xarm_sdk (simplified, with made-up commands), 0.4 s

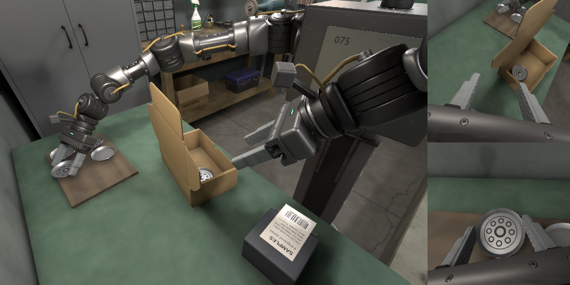R 732 -572 880, 72 20 -67, 27 -96 0, 74. L 503 -54 1119, 25 -67 -70, -94 -35 0, 60. Base. Camera 759 115 1371, -56 -55 -61, -70 71 0
right.set_servo_cartesian([731.8, -572.2, 880.1, 179.8, -48.2, 15.7])
right.set_gripper_position(574)
left.set_servo_cartesian([503.2, -53.5, 1119.3, -179.9, -45.9, -69.5])
left.set_gripper_position(465)
base.move(0.0, 0.0, 0.0)

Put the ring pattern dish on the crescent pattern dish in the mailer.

right.set_servo_cartesian([727.5, -572.7, 899.2, 179.8, -48.2, 16.0])
right.set_gripper_position(550)
